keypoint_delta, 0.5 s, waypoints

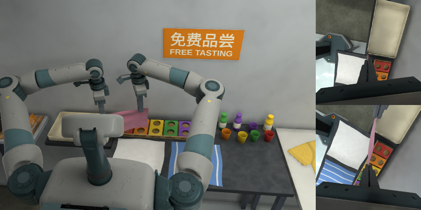R -96 879 1046, 0 100 1, -24 -1 97, 2. L -274 878 1004, 0 100 2, -23 -2 97, 2. Base. Camera 1076, -1 63 77, 100 1 0

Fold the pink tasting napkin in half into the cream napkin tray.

R436509509499501536501492545 L434509525502494537497500546
